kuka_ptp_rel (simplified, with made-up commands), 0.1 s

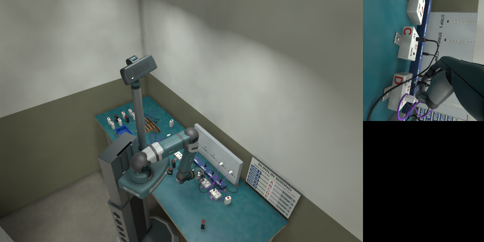R joints -62 77 119 -80 -59, 302 407 61, 73 27 -63, -27 96 10, 0, tips 18 35 106, 18 55 109, 6 45 63. Torso joints 819. Base. Camera 717 -720 1617, -37 67 -65, 87 49 1

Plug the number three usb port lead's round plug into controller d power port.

PTP_REL {A1 0.00, A2 0.08, A3 -0.06, A4 -0.03, A5 0.00}
